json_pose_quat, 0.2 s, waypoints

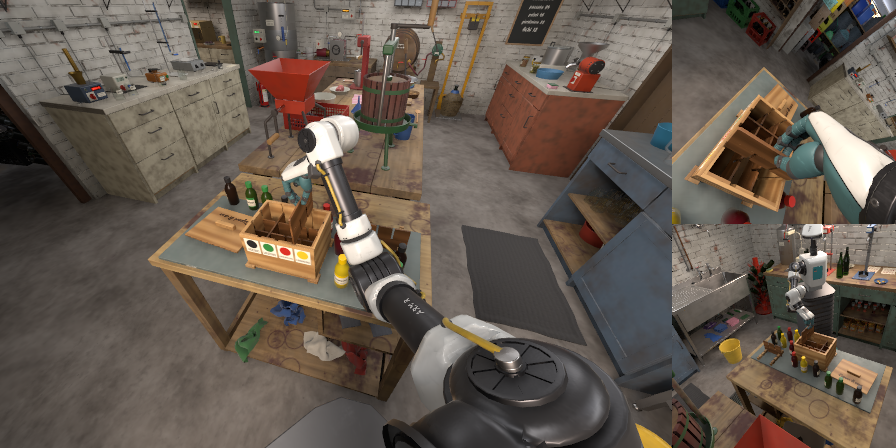R 578 -286 257, 5 -7 -100, 77 63 -1, 0, tips 14 39 125, 24 54 125, 6 55 125, -10 42 56, -22 42 51. Base. Head -35 40. Camera 78 -52 663, 60 -43 -67, -57 -82 2
{"arm": {"position": [0.578, -0.286, 0.257], "rotation": [0.040, 0.428, 0.903, -0.022], "gripper": 0.000, "thumb": [0.014, 0.039, 0.125], "index": [0.024, 0.054, 0.125], "middle": [0.006, 0.055, 0.125], "ring": [-0.010, 0.042, 0.056], "little": [-0.022, 0.042, 0.051]}, "base": [0.000, 0.000, 0.000], "head": [-0.603, 0.706]}

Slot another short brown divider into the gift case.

{"arm": {"position": [0.576, -0.284, 0.251], "rotation": [0.036, 0.427, 0.903, -0.021], "gripper": 0.001, "thumb": [0.017, 0.051, 0.120], "index": [0.023, 0.048, 0.124], "middle": [0.006, 0.049, 0.122], "ring": [-0.011, 0.042, 0.056], "little": [-0.021, 0.041, 0.052]}}
